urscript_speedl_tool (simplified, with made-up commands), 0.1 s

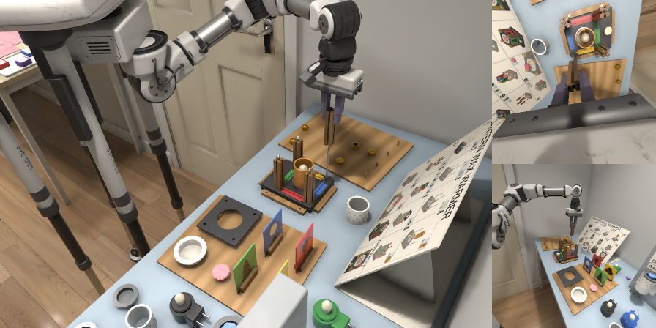R 157 519 731, 0 100 -1, -78 0 62, 19. Base. Camera 754, -6 66 75, 100 8 0

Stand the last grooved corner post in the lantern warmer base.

speedl(in_tool([0.000, 0.002, 0.043, 0.00, 0.00, 0.00]), a=5)
rq_move(254)
set_base([0.000, 0.000, 0.00])
